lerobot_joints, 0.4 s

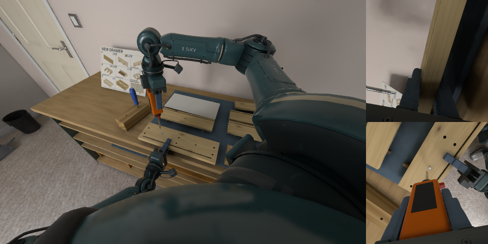R joints 96 51 -87 102 -84 93 155, 466 -230 243, 2 5 -100, -97 25 0, 42. L joints 46 3 -106 75 -80 -35 44, 402 -221 44, 49 -87 0, 0 0 -100, 18. Torso joints 469. Base. Head -40 46. Camera 92 -51 548, 53 -45 -72, -64 -77 0
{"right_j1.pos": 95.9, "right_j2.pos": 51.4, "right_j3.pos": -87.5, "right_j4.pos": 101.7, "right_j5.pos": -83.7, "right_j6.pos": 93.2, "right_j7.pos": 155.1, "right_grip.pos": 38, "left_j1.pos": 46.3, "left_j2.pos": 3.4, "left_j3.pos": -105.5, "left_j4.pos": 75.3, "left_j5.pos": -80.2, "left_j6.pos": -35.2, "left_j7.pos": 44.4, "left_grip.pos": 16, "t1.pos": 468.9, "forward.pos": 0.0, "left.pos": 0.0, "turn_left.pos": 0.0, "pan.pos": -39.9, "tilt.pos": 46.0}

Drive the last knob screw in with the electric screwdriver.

{"right_j1.pos": 94.9, "right_j2.pos": 51.2, "right_j3.pos": -87.8, "right_j4.pos": 101.3, "right_j5.pos": -84.8, "right_j6.pos": 92.0, "right_j7.pos": 154.8, "right_grip.pos": 29, "left_j1.pos": 46.3, "left_j2.pos": 3.4, "left_j3.pos": -105.5, "left_j4.pos": 75.2, "left_j5.pos": -80.1, "left_j6.pos": -35.1, "left_j7.pos": 44.8, "left_grip.pos": 0, "t1.pos": 468.9, "forward.pos": 0.1, "left.pos": -0.2, "turn_left.pos": 0.0, "pan.pos": -39.8, "tilt.pos": 46.0}
